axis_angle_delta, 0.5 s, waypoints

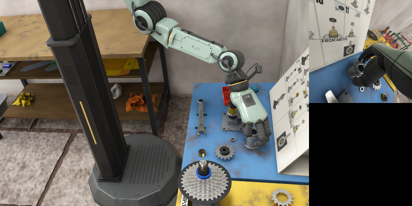R 607 -371 873, 0 -1 -100, 43 -90 1, 66, tips 19 14 148, 31 98 150, 8 98 150, -14 48 80. Base. Camera 491 -1179 1679, -20 76 -62, 98 14 -14

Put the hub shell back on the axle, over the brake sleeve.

position: 0.0 0.0 -2.0; rotation: -0.50 -0.86 -0.06 0.2; gripper: 6.6; thumb: 0.0 -0.1 0.0; index: 0.0 0.0 0.0; ring: 0.0 0.1 -0.1
base: 0.0 0.0 0.0
